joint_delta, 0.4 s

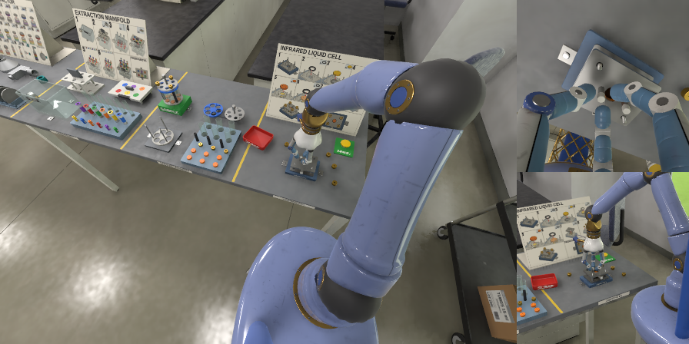R joints 7 30 22 108 -15 45 121, 490 85 74, -1 0 -100, -13 -99 0, 19, tips 0 -17 147, 15 9 146, -15 9 147. Torso joints 529. Base. Camera 8 164 702, 52 10 -85, 18 -98 0

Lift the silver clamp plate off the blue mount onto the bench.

R493514492505492480506501i500500500m500500500 B500500500
